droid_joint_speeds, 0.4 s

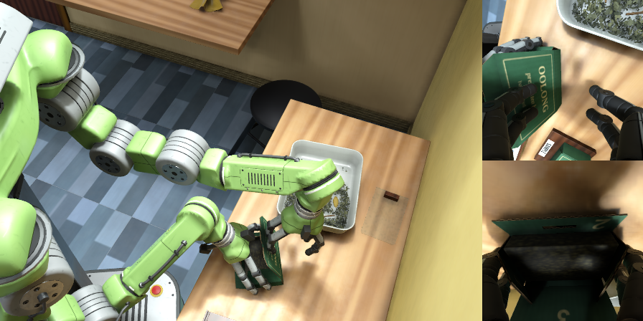R joints -32 -28 56 91 126 111 83, 488 -35 810, 54 -2 -84, 3 100 0, 126, tips 18 -81 143, 18 81 143, -18 79 144, -18 -78 144. L joints -23 35 55 17 123 152 -40, 562 -39 886, -16 -4 -99, 99 -4 -16, 70, tips 18 43 147, 18 -43 147, -18 -43 147, -18 43 147. Torso joints 597. Base. Camera 410 -546 1907, 4 60 -80, 100 -8 0

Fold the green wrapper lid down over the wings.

[-0.22, -0.20, -0.35, 0.36, -0.11, -0.74, 0.64, 0.00, 0.000, 0.000, 0.000, 0.000, 0.003, -0.002, 0.000, 0.000, 0.000, 0.000, 0.000, 0.000, -0.08, -0.16, 0.10, 0.00, -0.08, 0.03, 0.04, 0.44, 0.000, 0.000, 0.000, 0.000, 0.000, 0.000, 0.000, 0.000, 0.000, 0.000, 0.000, 0.000, 0.000, 0.000, 0.000, 0.000]
